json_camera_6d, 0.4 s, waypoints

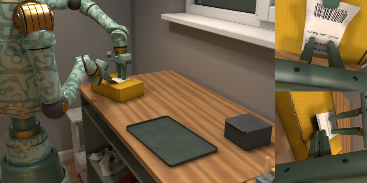R -138 -63 1624, 44 25 86, 40 -91 6, 0. L -80 -75 1684, 2 94 35, -68 -24 70, 28. Base. Camera 605, -3 -94 -35
{"right": {"position": [-0.138, -0.063, 1.624], "rotation": [-0.804, -0.323, 0.499, 0.402, -0.914, 0.056], "gripper": 0.000}, "left": {"position": [-0.080, -0.075, 1.684], "rotation": [-0.737, 0.256, -0.625, -0.675, -0.245, 0.696], "gripper": 0.028}, "base": [0.000, 0.000, 0.000]}

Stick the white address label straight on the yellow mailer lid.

{"right": {"position": [-0.138, -0.062, 1.624], "rotation": [-0.804, -0.326, 0.498, 0.408, -0.911, 0.062], "gripper": 0.000}, "left": {"position": [-0.105, -0.066, 1.665], "rotation": [-0.738, 0.247, -0.627, -0.674, -0.246, 0.696], "gripper": 0.028}, "base": [0.000, 0.000, 0.000]}
